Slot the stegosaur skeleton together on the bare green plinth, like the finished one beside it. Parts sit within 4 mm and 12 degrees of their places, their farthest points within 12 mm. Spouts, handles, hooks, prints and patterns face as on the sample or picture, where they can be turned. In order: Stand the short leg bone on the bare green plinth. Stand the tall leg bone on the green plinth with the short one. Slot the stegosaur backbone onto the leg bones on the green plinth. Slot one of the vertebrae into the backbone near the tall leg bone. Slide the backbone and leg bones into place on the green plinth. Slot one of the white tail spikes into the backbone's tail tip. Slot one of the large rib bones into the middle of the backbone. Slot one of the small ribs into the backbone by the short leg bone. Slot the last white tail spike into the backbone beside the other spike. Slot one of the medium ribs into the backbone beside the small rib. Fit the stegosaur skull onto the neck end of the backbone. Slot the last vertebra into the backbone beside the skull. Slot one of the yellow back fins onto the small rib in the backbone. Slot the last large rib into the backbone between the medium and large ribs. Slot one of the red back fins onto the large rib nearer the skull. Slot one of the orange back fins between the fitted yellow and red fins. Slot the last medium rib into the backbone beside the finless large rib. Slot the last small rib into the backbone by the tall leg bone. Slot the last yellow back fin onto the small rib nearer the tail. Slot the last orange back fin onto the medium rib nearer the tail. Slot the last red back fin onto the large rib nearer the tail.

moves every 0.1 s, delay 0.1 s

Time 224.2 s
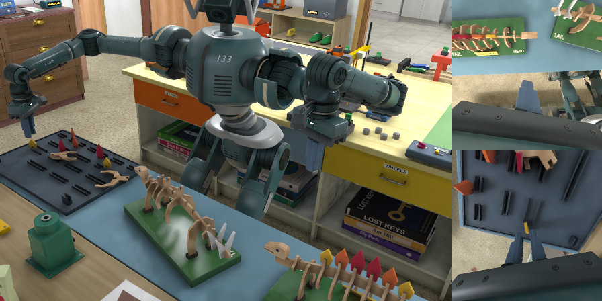C529 R335673580499600499486499401015e379608641 L548621448499600500440500580000e599597495

R501506499
R501509500
R500510500
R500511500
R500510500500499500500
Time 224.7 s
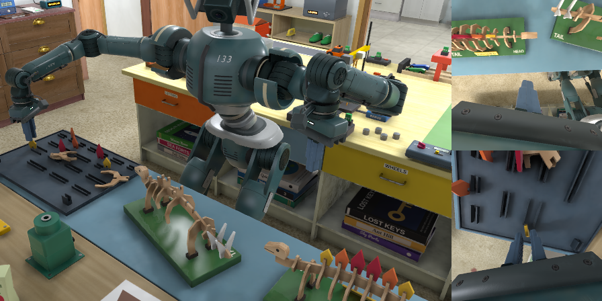C529 R335677580499600499486499401015e379609641 L548621448500600500440500580000e599597495

R500508500e499498498
R500505499
R500502499
hold
hold
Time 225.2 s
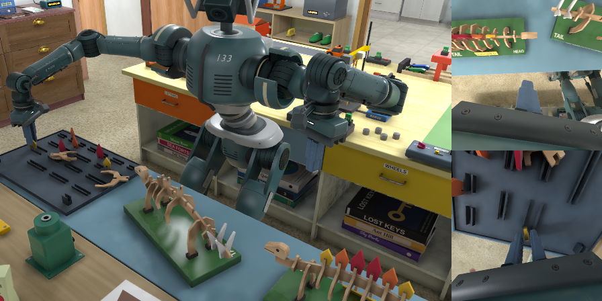C529 R335680579500600499487499401015e378608640 L548621448500600500440500580000e599597495

R500500500500500500485
hold
hold
hold
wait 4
R500492500
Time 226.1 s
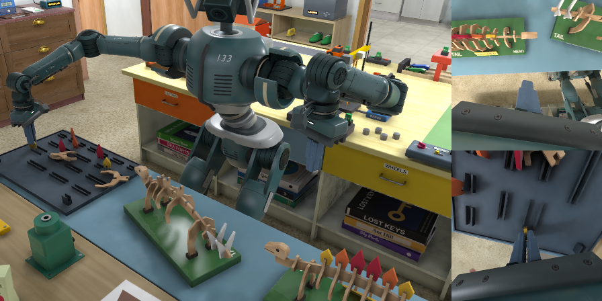C529 R335680579500600499487499401004e378608640 L548621448500600500440500580000e599597495

R501483499
R507473495500502500500
R516468489500503500500
R528470480500505499500
R537476472500507499500
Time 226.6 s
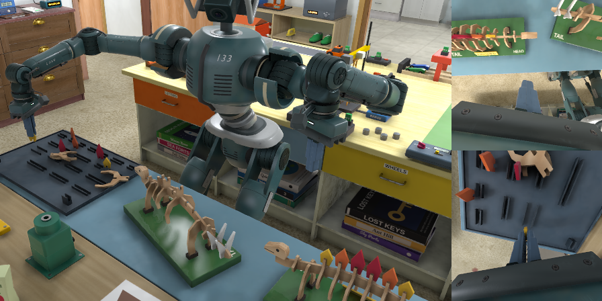C529 R337672578499600499485499401004e379607641 L548621448500600500440500580000e599597495

R543483468500508500500
R546488467500508500500
R546491467500508499500e496494481
R546491466500508499500e495492476
R546491466500508500500e495493473
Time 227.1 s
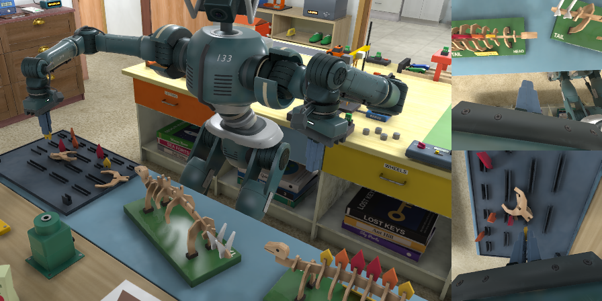C529 R360661561500600499472499404004e377604635 L548621448500600500440500580000e599597495

R546491467500508500500e496493470
R545491467500508499500e497494468
R545491467500508499500e499492463
R546491467500508500500
R546491467499509500500
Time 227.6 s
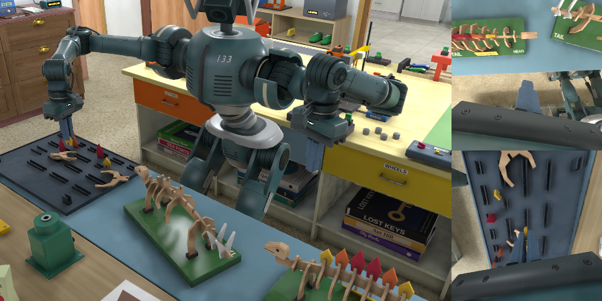C529 R381657545500600499459499409004e375600619 L548621448500600500440500580000e599597495

R546490466499509499500
R546491466500508499500
R546491467500508500500
R546491467500508500500e516489454
R546490467499508500500
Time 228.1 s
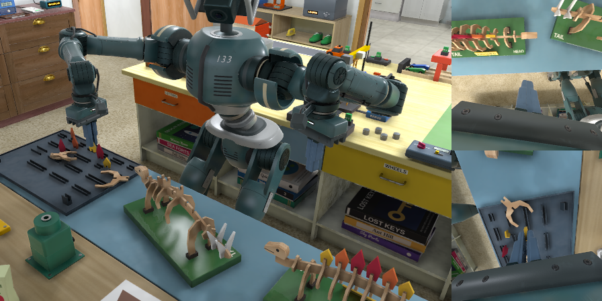C529 R408651526500600500445500417004e378597595 L548621448500600500440500580000e599597495

R545491466499508500500
R545490466499508500500
R546491467500508500500
R546491467500508500500
R546491467500508500500
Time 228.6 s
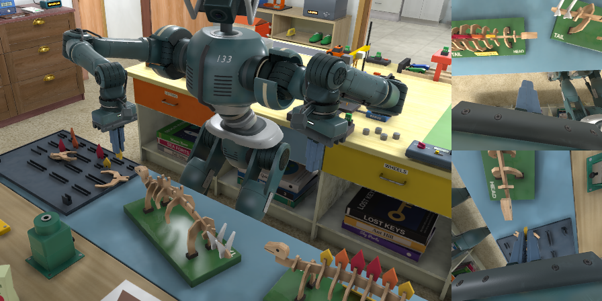C529 R432647508500600500433499426004e391592571 L548621448500600500440500580000e599597495

R545492467499508500500
R543494469499508499500
R537496473499507499500
R531499478500505500500
R522502484500503500500
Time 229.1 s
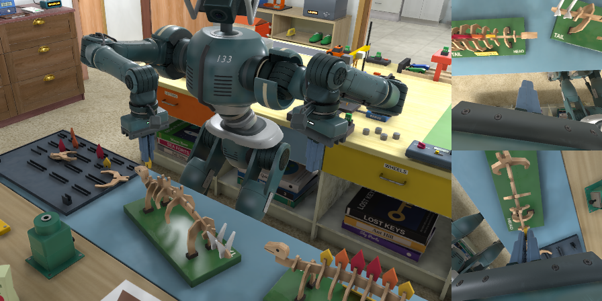C529 R453643493500600500424500435004e410590553 L548621448500600500440500580000e599597495

R514504489499502500500
R506503495
hold
R500500500
hold
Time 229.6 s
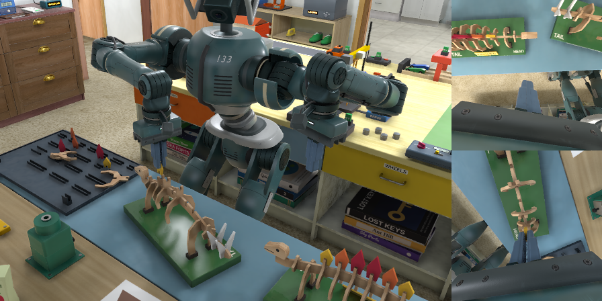C529 R461644487500600499421499439004e418591549 L548621448500600500440500580000e599597495

hold
R500502501500501500500
R501504501
R500507501
R500508500
R500509500
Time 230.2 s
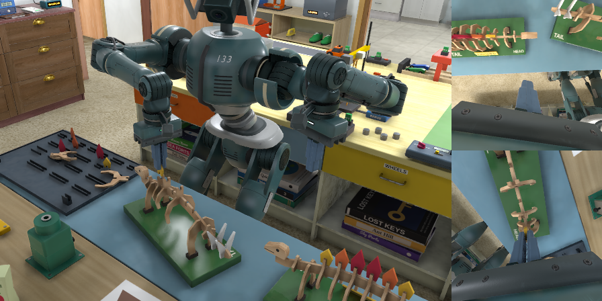C529 R461645487500600499421499439004e417592549 L548621448500600500440500580000e599597495

R500509500
R500510500
R500510500
R500509500
R500507500
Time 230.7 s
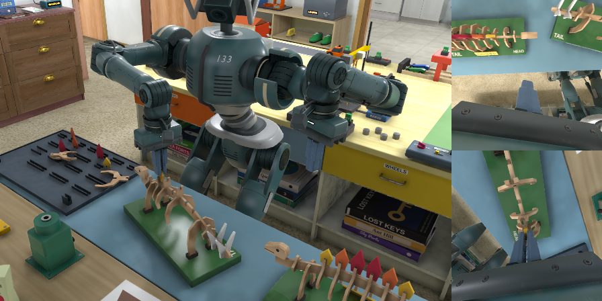C529 R461649487500600499421500439004e417594548 L548621448500600500440500580000e599597495

R500505500
hold
hold
R500503500
R500501500501500500511
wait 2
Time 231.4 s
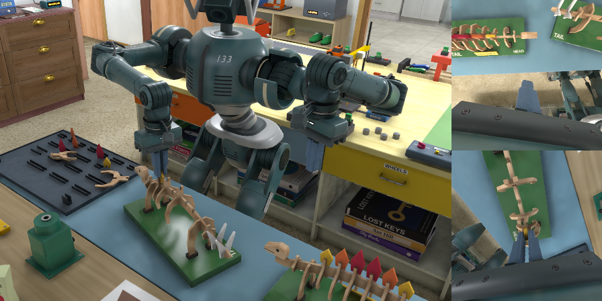C529 R461651487500600499420500439012e417594548 L548621448500600500440500580000e599597495

R500499500
hold
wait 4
R500500501
hold
hold
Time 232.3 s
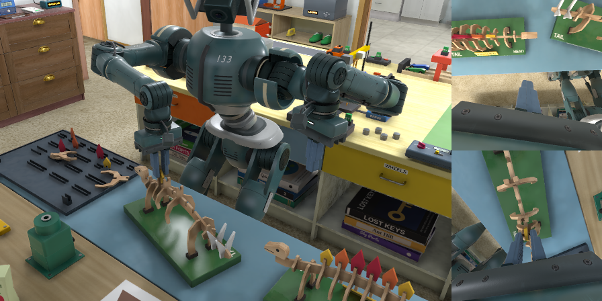C529 R462650487500600500421500439015e417594548 L548621448500600500440500580000e599597495

hold
R500499500
R500497500
R500491500
R499485501
R491485510e488489509
R481489520500501499515e475488517
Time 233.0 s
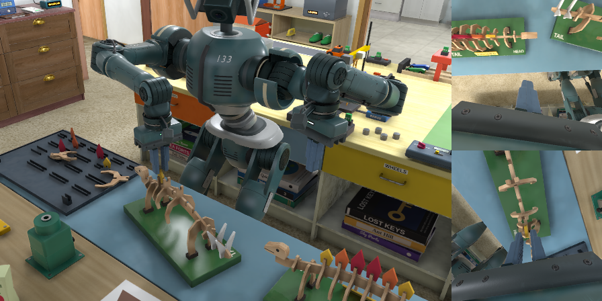C529 R461648487500600500420500439015e417593549 L548621448500600500440500580000e599597495

R470498530501503498500e463496524 L499500500
R465508536501504498500e457501531
R463515539501503499500e457506534
R463517540501503499500
R464518539502503499500
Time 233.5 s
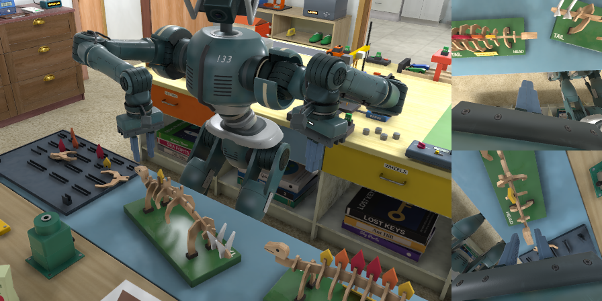C529 R447647503502600500418502443030e399591562 L548621448499600500440500580000e599597495

R464520539502503499500
R465522537502503499500
R466525536501503498500
R468528534501503499500
R472531531501502499500
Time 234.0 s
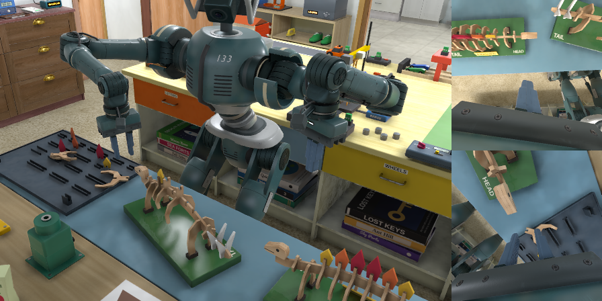C529 R428658522505600501415505447030e383597584 L548621448499600500440500580000e599597495

R479531522501502500500
R486529515e494510516
R492523508
R496517503
R499509501
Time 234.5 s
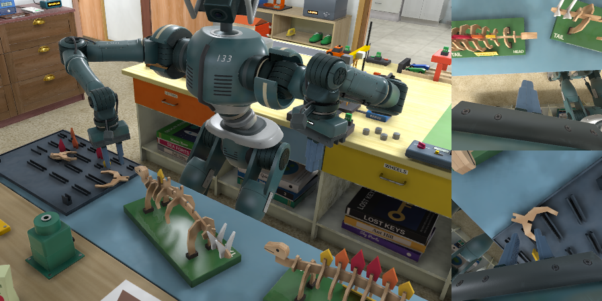C529 R418673533505600502414506450030e377604596 L548621448499600500440500580000e599597495

R500503500
hold
hold
R500502500500500499500
R500505500
R500508500
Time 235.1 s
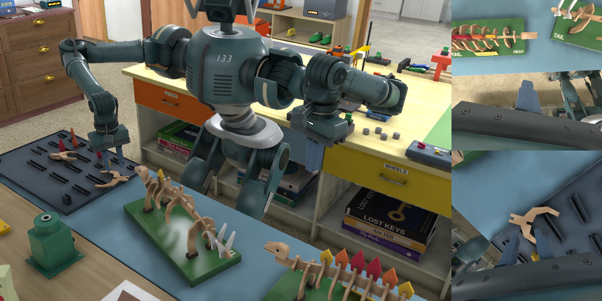C529 R418676533506600502414506450030e377605596 L548621448500600500440500580000e599597495

R501510501
R501511501
R501511501
R501510500
R501508500
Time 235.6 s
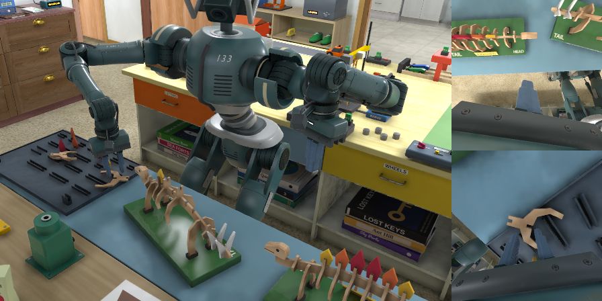C529 R418681534506600502414506450030e377608596 L548621448500600500440500580000e599597495

R500505500
R500503500
hold
hold
R500500500500500500470
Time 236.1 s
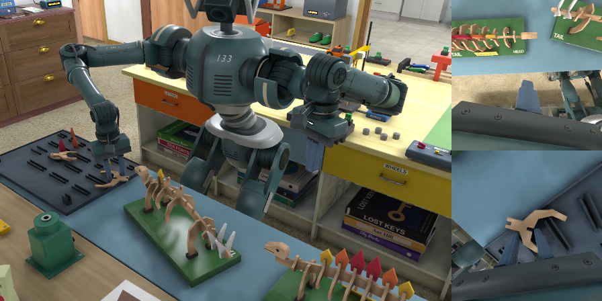C529 R419684534506600502414506450030e378609595 L548621448500600500440500580000e599597495

hold
hold
hold
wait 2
R500493500
R500485500
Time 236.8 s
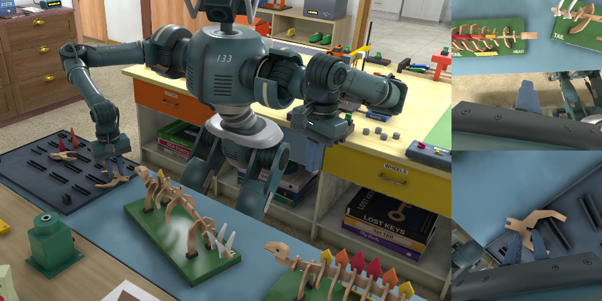C529 R419683534506600502414507450020e378609595 L548621448500600500440500580000e599597495

R500473499
R500463500
R500453499e500476504
R500448500 L499500500500500500519
R500445500 L494498503500500501500
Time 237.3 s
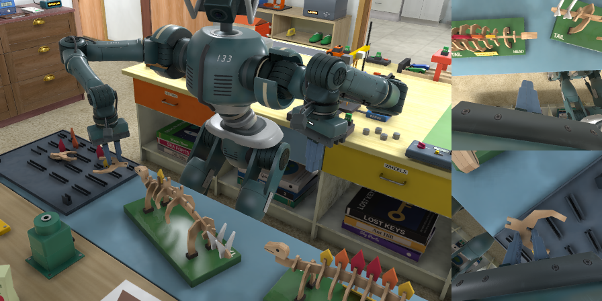C529 R418668534506600502414506450020e377602597 L548621448500600500440500580000e599597495

R501446499 L487496507502499503500
R503446496499502498500 L477493512504498505500
R507448493497505496500 L468491516505497507500
R512455489495508492500e503484502 L459488520506496508500
R517465486493511490500e503488501 L454487523507496509500
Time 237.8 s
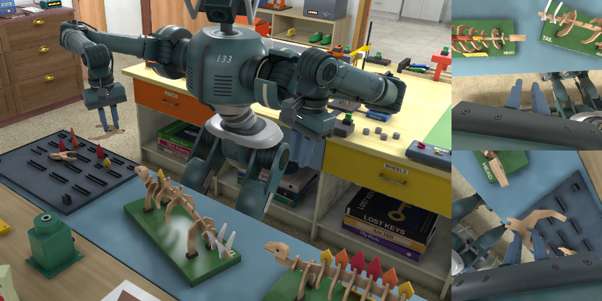C529 R420639532509600499412507453020e379591599 L539618453493600504438492578019e597595493

R519474483492512488500 L451486524508496510500e486485492
R519480483493512487500 L451486525508495510500e486484493
R518484484493512487500 L451485525508495510500e485484493
R518487484493512487500 L451485524508496509500
R519488484494511487500 L451485524509496509500
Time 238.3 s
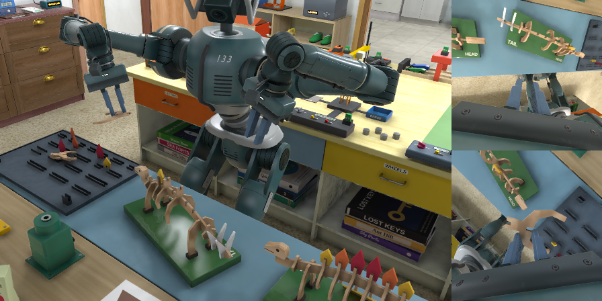C529 R429625524527595483407522470020e379588599 L514611466476596517435472571019e590587489

R519488484495511486500 L451485524509496510500
R519488483495511485500 L451485524509496510500
R518487484495511485500 L452485524509496509500e480487494
R517487485495510486500 L451485524509496509500
R516488486496509486500 L452484524509496509500
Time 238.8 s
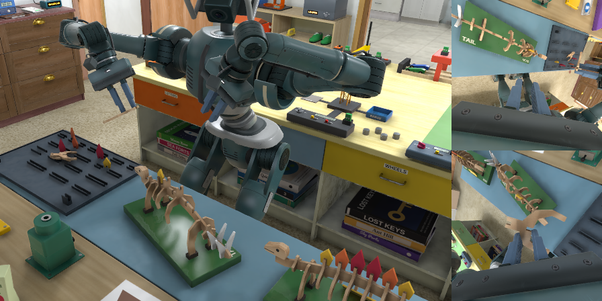C529 R439619516545583467411543485020e379590598 L489603479460587530437451560019e579580485

R515490487497507488500 L452485524509496509500
R512492489498506490500 L452486523509496509500
R509494493498505492500 L454492523508497508500e476492495
R505495495499503494500 L458500523507497506500
R502497498 L466509520504498504500
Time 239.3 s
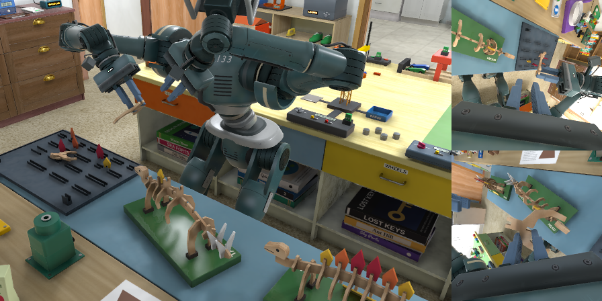C529 R446614510556571457420559494020e378592597 L464596492446574540442433546019e566575481

R501499499 L475514515
L484515510501500501500
L490511507
L495506503
hold
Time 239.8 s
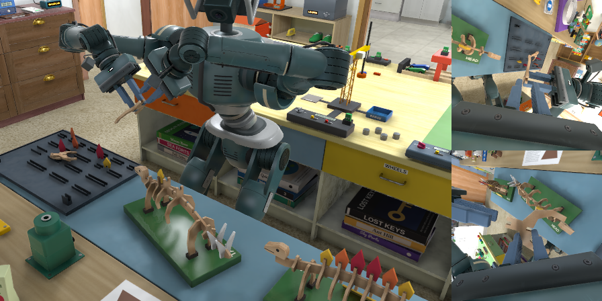C529 R447613509557569456421562494020e378593597 L452602500443571542443429542019e558575480

hold
L500501499
hold
L498502500
L497503502
L495507504
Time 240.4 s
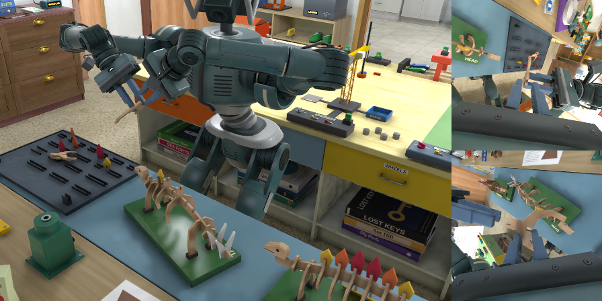C529 R447613509557569456421561494020e378593597 L451603500443571542443429542019e557575479

L493510505
L492510506
L492509506
L494507505
L495505503
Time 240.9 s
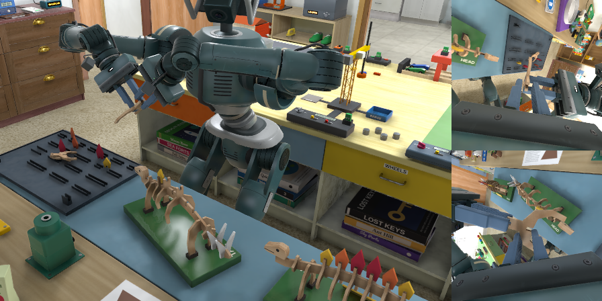C529 R447613509557569456421561494020e378593597 L448607503443571542443429542019e554576479

L497503501
hold
hold
L500500500500500500481
hold
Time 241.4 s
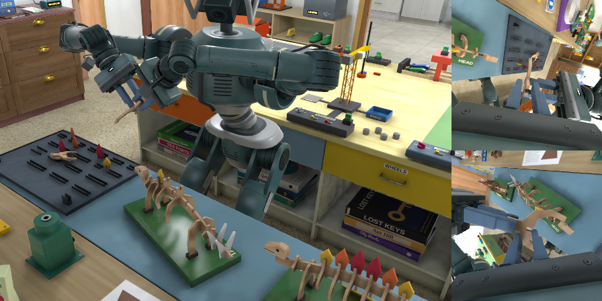C529 R447613509557569456421561494020e378593597 L446609504443571542443429542019e553576479

hold
hold
R500500500
hold
R500500500499500500500
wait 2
R500500500500500500510
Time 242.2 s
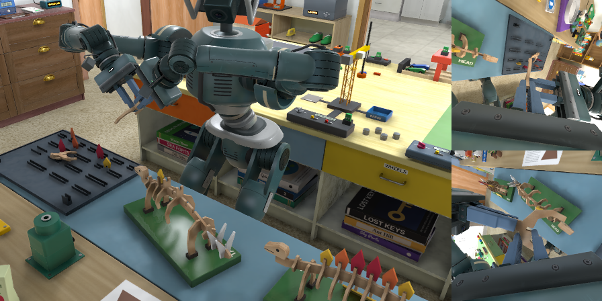C529 R447613509557569456421561494020e378593597 L446609504443571542443429542005e553576479

R500500500500500500509
hold
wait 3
R499499501
R498498501
R495494504
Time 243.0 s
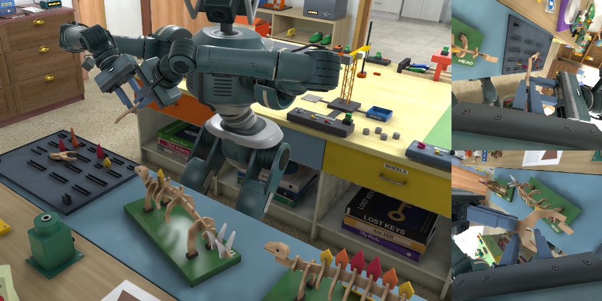C529 R447613509557569456421561494029e378593597 L446609504443571542443429542005e553576479

R491489507
R482482514500500501500
R474480520501500502500
R465486528502499505500
R459495534504497508500e496498533 L500500501500500499500
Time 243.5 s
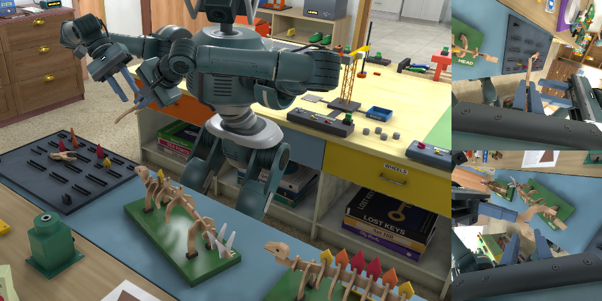C529 R439607515556570456420560494029e377592604 L446609504443571542443429542005e553576479

R456502538505497510500e497500535 L500500500498500498500
R455508539506497511500e498503534 L501500499497500496500
R455511539506496511500e500503530 L502500499495499493500
R455511538506496512500 L502500499493499490500
R455510538506496512500 L502500499491500487500
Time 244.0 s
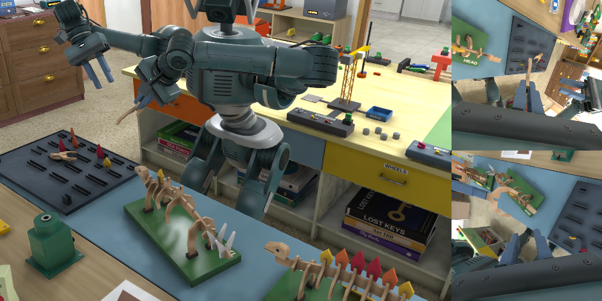C529 R419607532546581463412548495029e376592621 L446609504446574540440433544005e551573480

R454510539506496512500 L503500498490500486500e480476513
R454511539507496511500 L503499497489500485500
R455510539507496511500 L503498497489500485500
R455510538507496511500 L503499497489500485500
R454510538507496511500 L504499497489500485500
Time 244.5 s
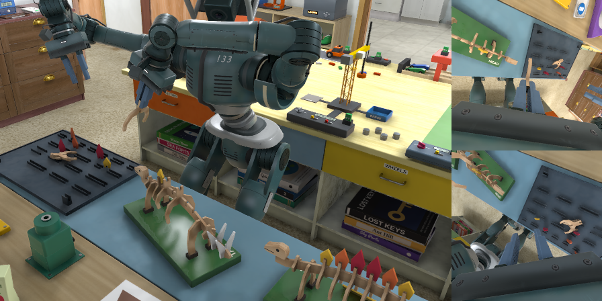C529 R394613555529593477404528492029e378596635 L448609502468592523426461554005e541562486

R454510539507496511500 L504498498490500485500
R454509539507496511500 L503498498491500486500
R456509537507496511500 L503498498492500489500
R458509535507496510500e506501515 L503499498493500491500
R463508531506497509500e506498514 L502499498495500493500
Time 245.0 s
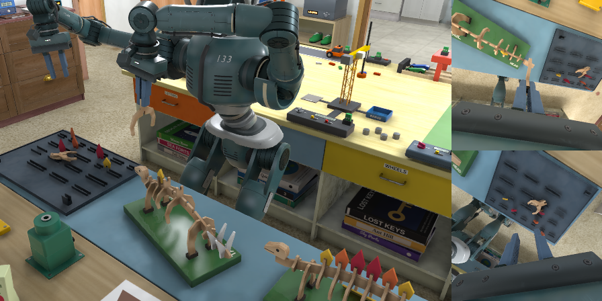C529 R372617573514598488402513488029e380600645 L449608501490599507420488559005e530555494

R469506526505497508500e505498511 L501499498496500495500
R478504519504498506500e504499508 L504500496498501497500
R485502512503498504500e502497503 L507503492499503499500
R492501506 L512511485500505500500
L515520479500507500500
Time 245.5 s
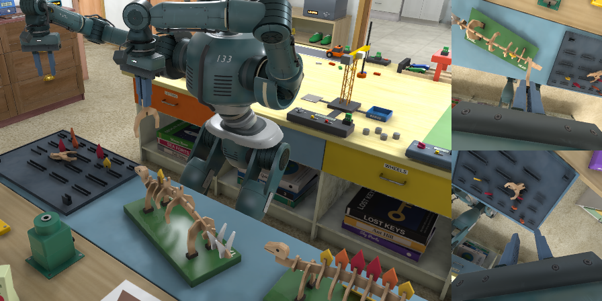C529 R356620587501600498401500483029e383599650 L451608499500600499420500560005e527554496

L519528475501508500500
L521534473500509500500
L522537472500510500500e521517484
L521538473500510500500e519517485
L519537475500509500500e516518486
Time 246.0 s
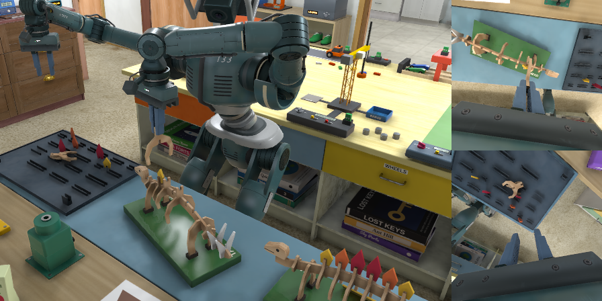C529 R355620588500600499401500483029e383599650 L461623486500600500430500572005e537562487

L517536478500507500500
L513532483500505500500
L509528488500504500500
L505521494
L502515497499501500500
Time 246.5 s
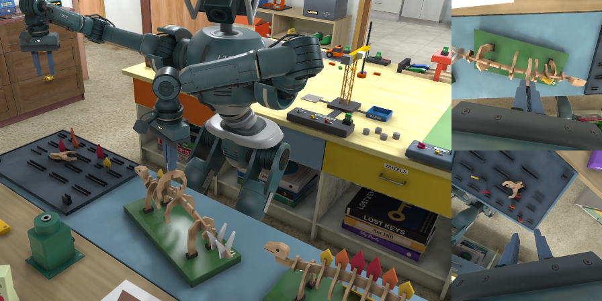C529 R355620588500600499401500483029e383599650 L469640475500600500440500580005e543571481

L501507499
L500502500
hold
hold
L500502500
L500504499
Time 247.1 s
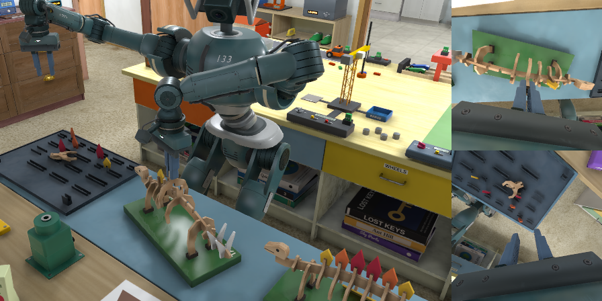C529 R355620588500600499401500483029e383599650 L469644475500600499440500580005e543572480

L500507499
L499508500
L500510501
L500510500
L500509500
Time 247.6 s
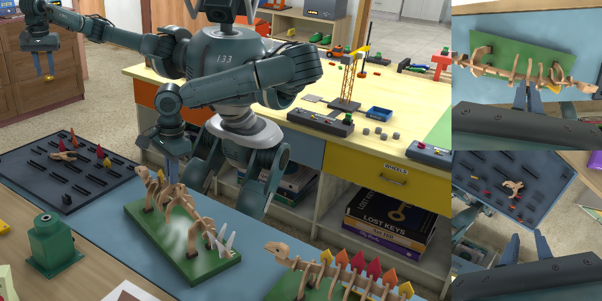C529 R355620588500600499401500483029e383599650 L469648475500600499440500580005e542574479

L500510500
L500510500
L501512500
L501515500
L501515499
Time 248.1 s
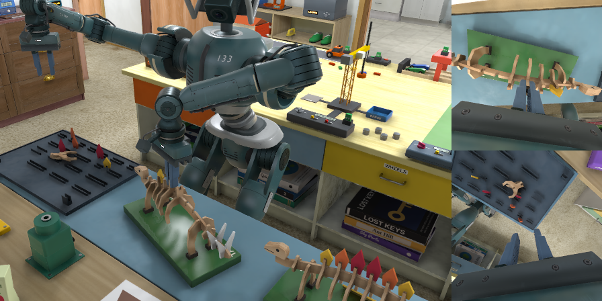C529 R355620588500600499401500483029e383599650 L469652474500600499440500580005e542575479

L501507500
hold
hold
L501504500
L501501500501500500510
hold
